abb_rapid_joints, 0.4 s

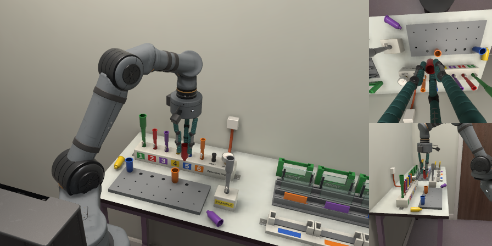R joints -31 59 25 85 -24 83 -92, 534 -100 984, 0 0 -100, -64 77 0, 25. Torso joints 701. Base. Camera -390 -394 1641, 82 27 -50, 32 -95 2
MoveAbsJ [-30.7,58.7,24.9,84.8,-23.9,83.4,-91.9], vmax, fine, tool0;
g_MoveTo 25.1;
Set_torso [700.9];
Set_base [0.0,0.0,0.0];

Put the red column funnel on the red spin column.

MoveAbsJ [-26.8,41.2,27.5,68.5,-31.2,101.6,-92.1], vmax, fine, tool0;
g_MoveTo 13.8;
